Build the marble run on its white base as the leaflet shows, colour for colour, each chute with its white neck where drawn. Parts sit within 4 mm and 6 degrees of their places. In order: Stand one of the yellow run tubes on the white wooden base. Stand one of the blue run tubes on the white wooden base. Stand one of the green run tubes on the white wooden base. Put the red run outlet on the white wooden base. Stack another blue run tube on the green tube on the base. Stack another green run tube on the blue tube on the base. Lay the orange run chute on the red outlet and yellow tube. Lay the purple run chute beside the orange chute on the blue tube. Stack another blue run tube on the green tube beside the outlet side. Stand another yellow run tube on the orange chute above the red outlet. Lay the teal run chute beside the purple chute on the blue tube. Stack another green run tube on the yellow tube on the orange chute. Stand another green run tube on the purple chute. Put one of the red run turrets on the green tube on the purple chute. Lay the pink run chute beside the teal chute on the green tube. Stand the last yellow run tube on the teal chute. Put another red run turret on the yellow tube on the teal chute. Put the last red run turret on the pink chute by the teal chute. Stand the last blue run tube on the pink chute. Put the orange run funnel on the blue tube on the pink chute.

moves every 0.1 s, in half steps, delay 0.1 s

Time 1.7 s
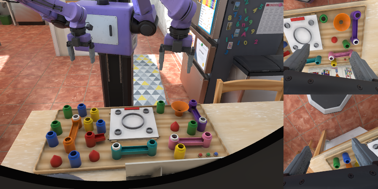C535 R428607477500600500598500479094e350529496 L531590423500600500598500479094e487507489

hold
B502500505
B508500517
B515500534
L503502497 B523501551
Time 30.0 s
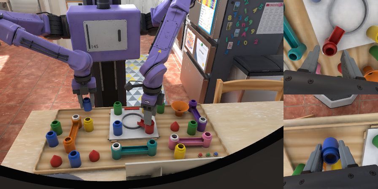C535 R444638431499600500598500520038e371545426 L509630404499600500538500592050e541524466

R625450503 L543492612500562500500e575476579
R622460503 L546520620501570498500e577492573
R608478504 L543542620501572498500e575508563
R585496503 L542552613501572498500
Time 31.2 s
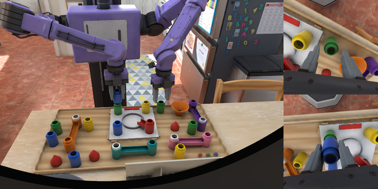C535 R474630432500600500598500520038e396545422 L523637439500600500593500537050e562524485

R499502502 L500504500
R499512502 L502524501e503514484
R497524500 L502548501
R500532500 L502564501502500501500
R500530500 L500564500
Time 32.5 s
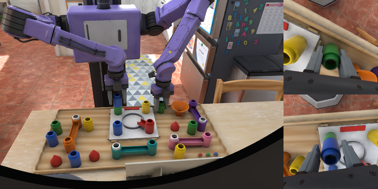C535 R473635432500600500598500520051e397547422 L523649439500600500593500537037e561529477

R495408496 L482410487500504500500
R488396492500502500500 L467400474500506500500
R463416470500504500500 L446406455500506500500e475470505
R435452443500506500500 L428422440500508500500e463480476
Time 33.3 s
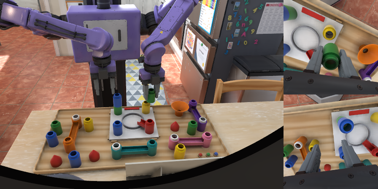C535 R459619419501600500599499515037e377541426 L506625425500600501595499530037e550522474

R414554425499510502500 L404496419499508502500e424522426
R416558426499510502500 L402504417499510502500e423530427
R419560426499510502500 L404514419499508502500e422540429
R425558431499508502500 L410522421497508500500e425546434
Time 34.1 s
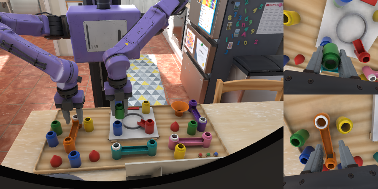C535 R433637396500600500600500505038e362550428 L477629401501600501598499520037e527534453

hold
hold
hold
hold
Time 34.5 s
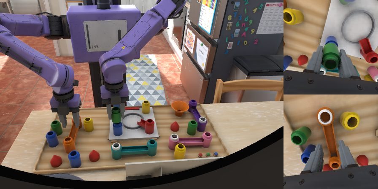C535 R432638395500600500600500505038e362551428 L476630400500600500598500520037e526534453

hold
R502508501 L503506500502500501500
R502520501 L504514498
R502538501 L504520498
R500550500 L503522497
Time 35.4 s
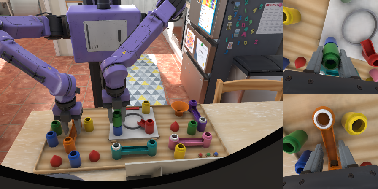C535 R432648395500600500600500505038e364556426 L476635399500600501598500520037e526537451

hold
L500504500
R500502500 L501498498
R500494500 L500490500
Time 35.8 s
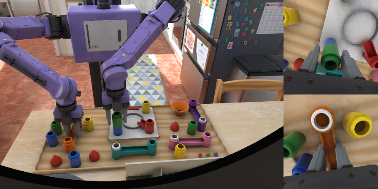C535 R432650395500600500600500504025e364556426 L476636399500600501598500520050e526537451

R503470500 L500466500
R509438502500498500500 L500436500e511472518
R520406507 L500402500e514460526
R533390513 L507390504e518456531
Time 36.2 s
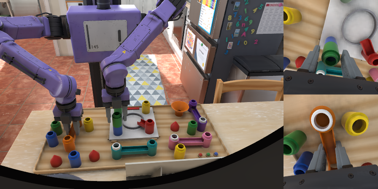C535 R433644395500600500600500504025e364552427 L476629399500600501598500520050e527533454

R555390519 L538410512e536458537
R572398524500498500500 L577448522501502498500e562468541
R591416529 L607486530e582482543
R604430533 L623510533500504500500
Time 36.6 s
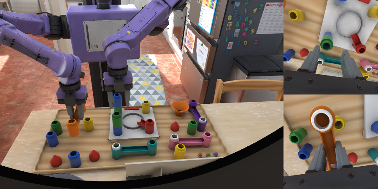C535 R442626398500600500600500505025e369544427 L483615401500600500598500519050e536527460

R614450536500498500500 L625522533500504500500
R619462537 L623528533500506500500e587510547
R620478539500498500500 L621532532e584516547
R623488539 L620534533501506498488e581522550
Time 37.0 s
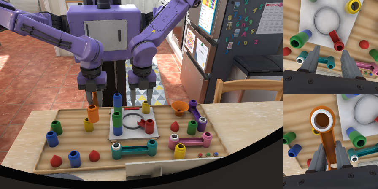C535 R461617404500600500600500506025e385541425 L505619406499600500599501517050e552528469

R625500540 L623536533e577524552
R623510541500498497500 L621536534501506498500e572528555
R622520540500498497500 L620536533e569530555
R619530537 L618536532500504500500e563532558
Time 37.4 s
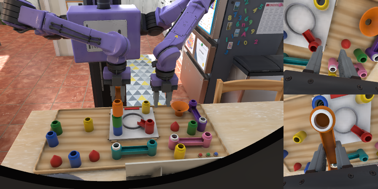C535 R482617411499600500600501507025e405543424 L525625412500600500599500514038e565533478

R616540535498498499500 L618538532500504500500e561536558
R607550533 L621540532498504499500e556540560
R584556526498498499500 L618538532500504497500e551544558
R558556519 L613536529500504497500
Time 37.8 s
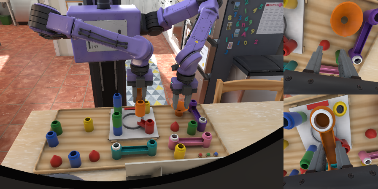C535 R502624417499600500600501508025e423549427 L546631417499600500599501511038e575539488

R530542508 L597532526501504498500
L578528520501504498500
L548516512
L523508507
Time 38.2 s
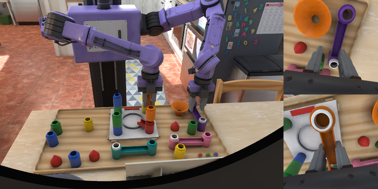C535 R508630418500600500600500508025e427553428 L562637421499600500600501509038e580545495

hold
hold
L498498499
L498502499
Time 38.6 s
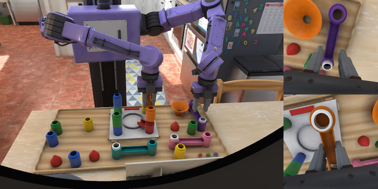C535 R507630418500600500600500508025e427553428 L564638422500600500600500509038e580545495

R497510500500498500500 L498524499
R497520500 L499548502498500499500e503520487
R497530500 L499564502
R498530499 L500564500
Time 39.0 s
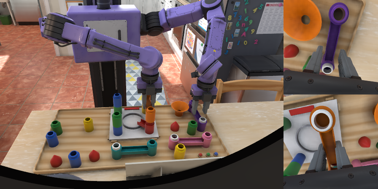C535 R507633418500600500600500509025e427555427 L564644422500600500600500509038e580547493

R500522500 L500548500
R498514499500500500513 L500528500499500502462
hold
R500502500 L500500500
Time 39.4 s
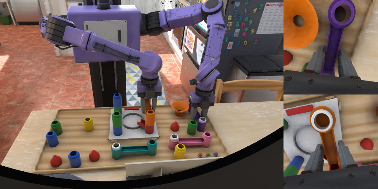C535 R507636418500600500600500509038e427556427 L564650422500600500600500508025e580549490

L498498499
R500490500 L498490499
R497466500 L498464499
R491438498 L496432502
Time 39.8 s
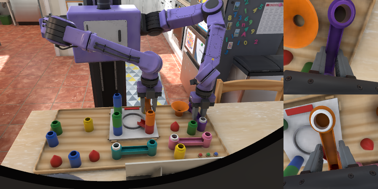C535 R507635418500600500600500509038e427555427 L564649422500600500600500509025e580549491

R467420489 L483404504500506500500e501470535
R436422479500502500500 L462394507501514498500e498466533
R407442467 L428406509501532498500
R388462461 L399426512501550498500
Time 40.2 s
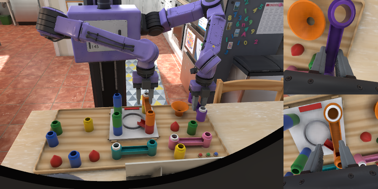C535 R499622415500600499600500509038e418547426 L559632423500600499600500501025e580543497

R378480457500502500500 L378446515503564500500
R377490456 L369458519503572500500e478472473
R377498456502502501500 L367464519502576501500e475474465
R377504456502502501500 L365470520502578501500e473476461
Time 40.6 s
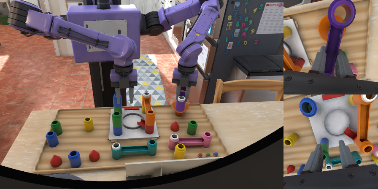C535 R478619408501600499600499508038e398543423 L537624425501600500593499463025e576538493

R375510457 L365472517500580500500e466474451
R375512457500504503512 L364474519500580500500e459476443
R375516457 L362476518502580501500e453478438
R378518457 L364480519502580501500e448480435
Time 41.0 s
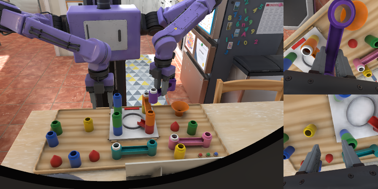C535 R458621401500600500600500506050e380543425 L515619429501600500566499425025e569533484

R378524457502502501500 L365486517500576503500e440484432
R378528457 L368490517500574503500e437490432
R378532457500504500500 L385500516500570503500e442500436
R381534457 L409508513502562501500e454508444
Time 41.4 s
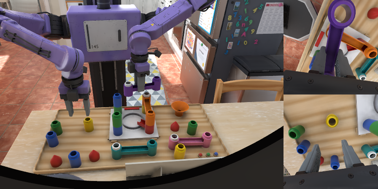C535 R437625394501600500600499505050e364546429 L493617432501600500527500404025e559531472

R387540459 L444510507499542502500
R396546464500502503500 L473506503499522502500
R416552472
R441550480
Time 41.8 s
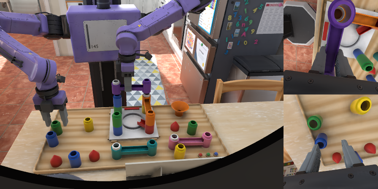C535 R419633388500600500600500503050e354550434 L485619433500600500508500400025e555532468

R467536489
R486518495500502500500
hold
R500500500
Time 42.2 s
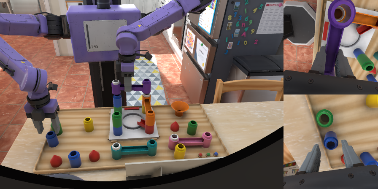C535 R414637386500600500600500503050e352552434 L485619433500600500508500400025e555532468

hold
R500504500 L500502500
R501524498 L501512498502500501500
R503548500 L501522498
R502562501 L501530498
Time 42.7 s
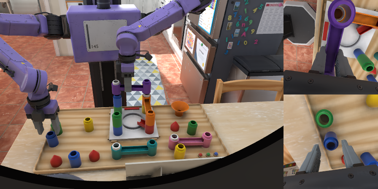C535 R414640386500600500600500502050e353553433 L486620433500600500508500400025e555533467

R502564501 L500528500
R500546500 L500522500
R500528500498500499460 L499514502500502500513
R500510500498500499460 L502506501
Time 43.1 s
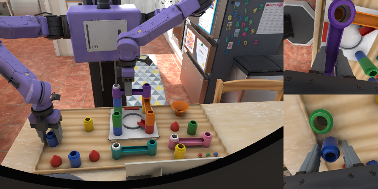C535 R415649386500600500600500502039e354557431 L486624433500600500508500400036e554534466

R500502500500500500461 L502502501
R500500500 L501496498
R504496501 L501490498
R526480507500498500500 L500462500
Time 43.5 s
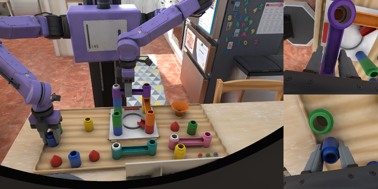C535 R415649386500600500600500502037e355557431 L486624433500600500508500400038e555534466

R555460513500494500500 L503434497500498500500e512480526
R584438520500492500500 L518424479499492502500
R602428523500492500500 L540438455500484500500
R611424525500492500500 L556466432500476500500
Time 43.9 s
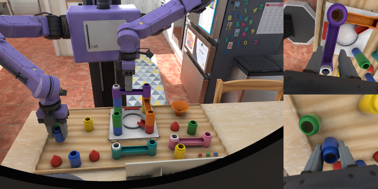C535 R426641389500600500600500506037e360553429 L488613430499600500511500401038e557531470

R615426524500492500500 L564490421501468498500
R614428525500490500500 L567508418500464500500e510516495
R616428525500490500500 L568514419500460500500e508520491
R618430526500490500500 L568520419500458500500e505522486
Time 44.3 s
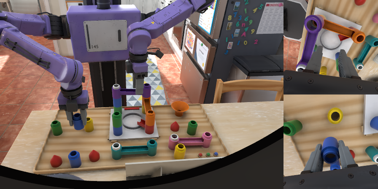C535 R446628393499600500599501511037e373547425 L499613416499600500531501405038e559533470

R619432527501490498500 L568522419498456499500e499520483
R619440527501492498500 L568526419498456499500
R617450528500492497500 L567528420498456499512
R601476522498492499500 L567530420498456499500
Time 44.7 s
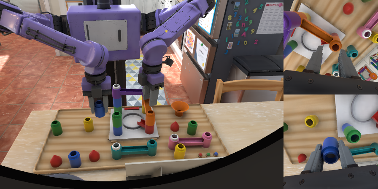C535 R466618397500600500599500516037e389543423 L511617402499600501554501416043e558537467

R579500519498492499500 L564532421498454499500
R547512510 L564534421498454499500e482532466
L561538421498454499500e482540463
L563540422498456499500
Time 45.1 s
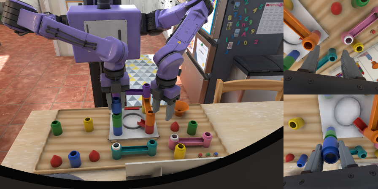C535 R477618399500600500598500520037e398543423 L522622389499600501575501433050e555542461

L560544425498458499500
L558548431498458499500
L550554437498460499500
L538554451498462499500
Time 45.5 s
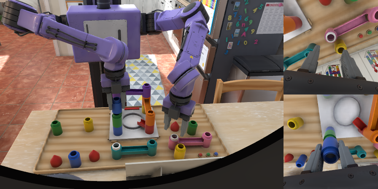C535 R477618399500600500598500520037e398543423 L532630376500600501589501454050e550550454

L525550466498466499500
L513534482
L504518493497488500500
hold
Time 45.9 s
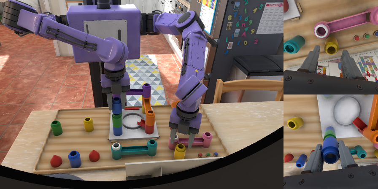C535 R477618399500600500598500520037e398543423 L535637372500600501595500468050e546556451

hold
hold
R498512499 L502524501
R497524500503500500500 L502548501
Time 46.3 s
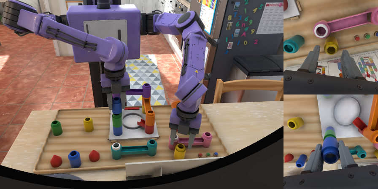C535 R477618399500600500598500520037e398544423 L535637372500600500595500468050e547556451

R497532500 L503568503
R498530499 L501566498
R498522499 L500548500e498530496
R500514500500500500513 L499528502500500500460e501522498
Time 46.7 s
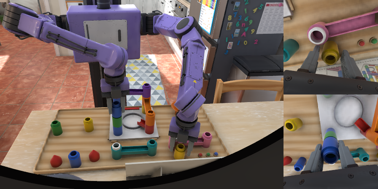C535 R476623399500600501598500520037e399546422 L535649372500600500595500468050e545562449

L500510500500500500460
R502502501 L500502500500500500460
R500496500 L501496498
R500490500 L500490500
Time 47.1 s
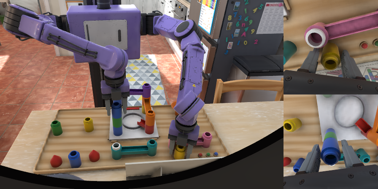C535 R476624399500600501598500520050e399547422 L535650372500600500595500468037e546563449

R500464500 L500462500500500500490
R500436500 L497430503500500500490
R500402500 L491398511500504500490
R493390502 L479384524500508500500
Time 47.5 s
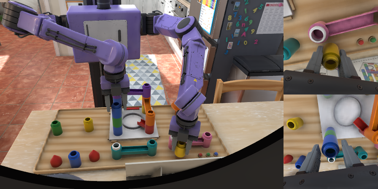C535 R476615399500600501598500520050e398543423 L535640372500600500595500468037e547557451

R460420503 L462386544500512500500e525418538
R422466504 L443400562501516498500e526418546
R391516503 L427420580503520500500e526424549
R381542502 L417436589503522500500e520430550
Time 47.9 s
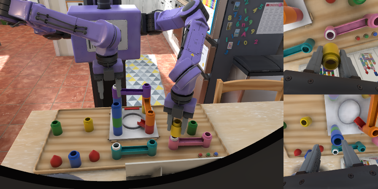C535 R466606399500600501598500520050e388538426 L527623381500600499592499460037e551543458

R383558504499500502500 L411452595503520500500e516440546
R384564505 L416468596502520501500
R387566505 L426490584502520501500
R387566505 L442508566502518501500
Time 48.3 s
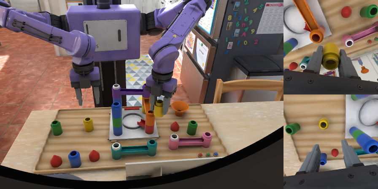C535 R446616400500600500598500520050e370541428 L513616397500600499586499449037e554534466

R388568503 L462514541503512500500
R390568504
R393568504
R398566504
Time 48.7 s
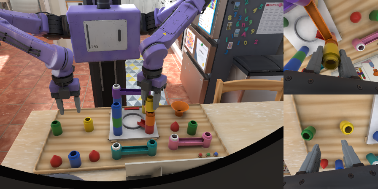C535 R427628401500600500598500520050e355547434 L508618402500600500583500445037e553533466

R410558503
R426548502
R453530502
hold
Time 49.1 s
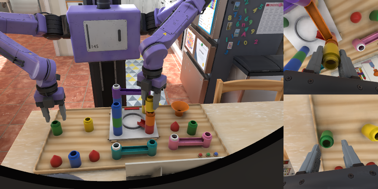C535 R414637402500600500598500520050e346552440 L508618402500600500583500445037e554533466

hold
hold
R500498500500500500500
hold
